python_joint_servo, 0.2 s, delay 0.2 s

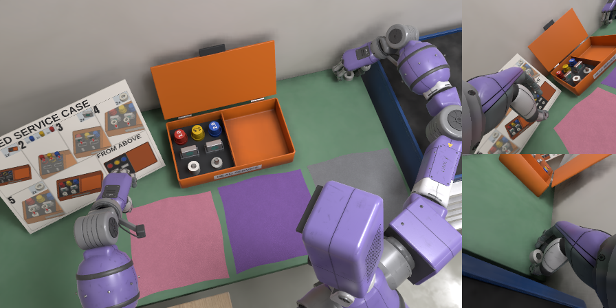R joints 122 72 -82 56 120 -75 -79, 554 -510 17, 14 -9 -99, 55 83 0, 39, tips 15 21 125, 24 75 125, 7 75 125, -10 40 66. L joints 143 61 -82 86 108 -69 -13, 590 258 203, 13 -11 -98, -75 64 -17, 37, tips 15 -20 124, 21 -73 126, 4 -73 125, -12 -73 121. Torso joints 306. Base. Camera 114 297 1300, 33 -25 -91, -64 -77 -3
right.servo_j([2.131, 1.250, -1.435, 0.972, 2.087, -1.317, -1.376])
right.gripper.move(0.039)
right.move_thumb(0.015, 0.021, 0.125)
right.move_index(0.024, 0.075, 0.125)
right.move_middle(0.007, 0.075, 0.125)
right.move_ring(-0.010, 0.040, 0.066)
left.servo_j([2.496, 1.068, -1.435, 1.503, 1.892, -1.199, -0.221])
left.gripper.move(0.037)
left.move_thumb(0.015, -0.020, 0.124)
left.move_index(0.021, -0.073, 0.126)
left.move_middle(0.004, -0.073, 0.125)
left.move_ring(-0.012, -0.073, 0.121)
torso.move(0.306)
base.move(0.000, 0.000, 0.000)

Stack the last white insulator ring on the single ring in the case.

right.gripper.move(0.025)
right.move_thumb(0.015, 0.029, 0.125)
right.move_index(0.024, 0.068, 0.125)
right.move_middle(0.007, 0.067, 0.125)
right.move_ring(-0.010, 0.040, 0.065)
